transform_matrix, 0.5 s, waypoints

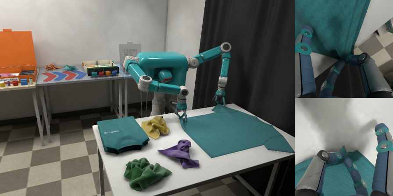R 392 77 835, 0 0 -100, -23 97 0, 0, tips 0 -7 121, 75 0 122, 0 6 121, -75 0 122. L 176 517 832, 0 -1 -100, 21 -98 1, 0, tips 0 6 121, 75 0 122, 0 -6 120, -76 0 122. Base. Camera 1811 -490 1615, -90 19 -39, 19 98 3
right matrix: -0.974 -0.225 0.004 0.392 -0.225 0.974 0.005 0.077 -0.005 0.004 -1.000 0.835; gripper: 0.000; thumb: 0.000 -0.007 0.121; index: 0.075 0.000 0.122; middle: 0.000 0.006 0.121; ring: -0.075 0.000 0.122
left matrix: 0.978 0.210 -0.002 0.176 0.210 -0.978 -0.008 0.517 -0.004 0.007 -1.000 0.832; gripper: 0.000; thumb: 0.000 0.006 0.121; index: 0.075 0.000 0.122; middle: 0.000 -0.006 0.120; ring: -0.076 0.000 0.122
base: 0.000 0.000 0.000

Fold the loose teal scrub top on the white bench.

right matrix: -0.991 -0.135 0.003 0.397 -0.135 0.991 0.005 0.045 -0.003 0.005 -1.000 0.835; thumb: 0.000 0.011 0.107; middle: 0.000 -0.021 0.098
left matrix: 0.994 0.112 -0.007 0.223 0.112 -0.994 -0.008 0.502 -0.007 0.008 -1.000 0.832; thumb: 0.000 -0.012 0.108; middle: 0.000 0.020 0.098
base: 0.002 -0.004 0.088
